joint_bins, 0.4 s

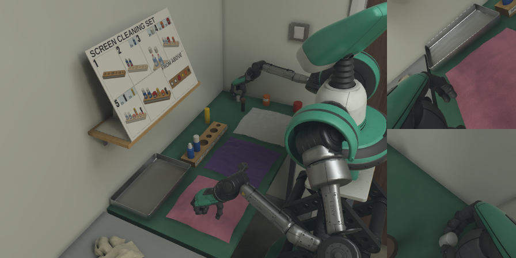R joints 38 46 -15 57 56 -54 -16, 589 -511 23, -1 0 -100, 100 -1 -1, 15, tips 15 32 124, 23 61 126, 5 62 125, -9 41 58, -21 41 52. L joints -41 44 30 143 39 -65 22, 327 329 86, -1 -1 -100, -100 0 1, 47, tips 15 -16 124, 24 -77 125, 7 -78 125, -10 -40 66, -22 -39 60. Torso joints 282. Base. Camera -90 1070 1029, 43 -70 -57, -87 -49 -5

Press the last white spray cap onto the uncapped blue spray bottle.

131 135 123 138 131 121 137 0 128 128 128 128 128 128 128 128 128 127 129 127 128 128 128 128 128 128 128 128 128 128 124 128 128 128 128 128 128 128 128 128 128 128 128 128 128 128 128 128 128 128
